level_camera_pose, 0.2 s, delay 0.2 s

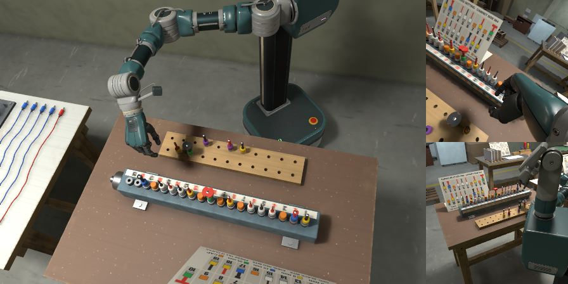R -306 912 488, 25 97 -5, -11 -2 -99, 15, tips 15 26 124, 15 69 125, 6 42 73, -10 41 64, -21 38 59. Base. Camera 1874, -12 87 47, 99 13 0
R423728372525597495489498401015t500500500i500500500m500500500r500500500l500500500 B500500500

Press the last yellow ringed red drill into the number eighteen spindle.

R432741387524597497490500400015i500499500m500501501r500499502l500501501
